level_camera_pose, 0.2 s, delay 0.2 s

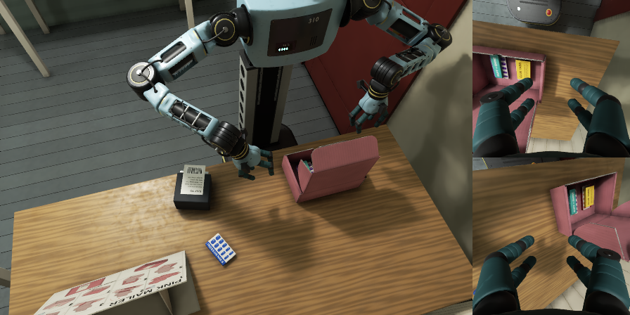R 83 957 508, 49 87 1, 87 -49 1, 49, tips 19 -33 131, 19 33 131, -19 33 131, -19 -33 131. L 445 944 680, 2 99 -12, 93 2 37, 55, tips 19 36 131, 19 -35 131, -19 -35 131, -19 35 131. Base. Camera 1140, 0 87 50, 100 0 0
R521739377549587501587451501049t500500500i500500500m500500500r500500500 L611736420502599488593502537055t500500500i500500500m500500500r500500500 B500500500

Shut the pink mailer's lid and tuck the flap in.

R535754354573568502568427502050t500501500i500501500m500501500 L608712415496600493561508579054t500499500
